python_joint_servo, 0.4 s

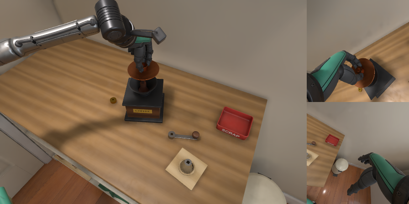R joints 104 57 -57 124 -102 103 -119, 441 -170 1131, 0 0 -100, 100 0 0, 96, tips 15 -12 123, 21 106 124, 4 106 125, -13 107 122, -28 104 102. L joints 128 68 -106 101 72 -77 56, 570 360 1048, 0 1 -100, -92 -39 0, 19, tips 15 -29 124, 24 -63 125, 6 -63 125, -10 -42 57, -22 -41 52. Torso joints 215. Base. Camera 270 3 1429, 43 46 -78, 70 -71 -3
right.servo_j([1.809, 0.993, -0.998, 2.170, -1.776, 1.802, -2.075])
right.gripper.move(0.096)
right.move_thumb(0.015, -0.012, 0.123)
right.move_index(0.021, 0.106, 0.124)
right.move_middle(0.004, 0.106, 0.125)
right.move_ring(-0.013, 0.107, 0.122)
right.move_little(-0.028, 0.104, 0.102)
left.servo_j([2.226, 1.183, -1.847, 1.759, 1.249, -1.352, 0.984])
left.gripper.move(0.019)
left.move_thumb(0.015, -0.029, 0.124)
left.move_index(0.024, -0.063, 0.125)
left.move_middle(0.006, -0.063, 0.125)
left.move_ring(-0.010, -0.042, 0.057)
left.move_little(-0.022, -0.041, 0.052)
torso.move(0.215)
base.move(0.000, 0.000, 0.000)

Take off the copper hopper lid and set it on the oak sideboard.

left.servo_j([2.132, 0.986, -1.823, 1.654, 1.246, -1.288, 1.033])
left.gripper.move(0.005)
left.move_thumb(0.017, -0.049, 0.118)
left.move_index(0.022, -0.052, 0.122)
left.move_middle(0.005, -0.054, 0.121)
left.move_ring(-0.011, -0.042, 0.056)
left.move_little(-0.021, -0.041, 0.051)
